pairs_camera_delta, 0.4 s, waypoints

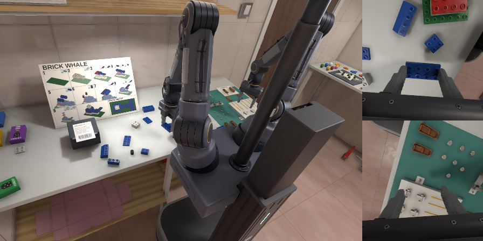R 365 -99 1190, -13 76 63, -80 -46 38, 66. L -63 22 1013, -14 76 63, 69 53 -49, 57. Base. Camera 1551, 13 -76 -63

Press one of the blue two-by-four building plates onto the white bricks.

R: position x=+2 y=-1 z=+1 rotation rx=+0.1 ry=+0.2 rz=-0.2 | L: position x=+101 y=-32 z=+58 rotation rx=+1.0 ry=-5.6 rz=-4.8 grip=-13 | base forward=+0 left=+0 turn_left=+0.0
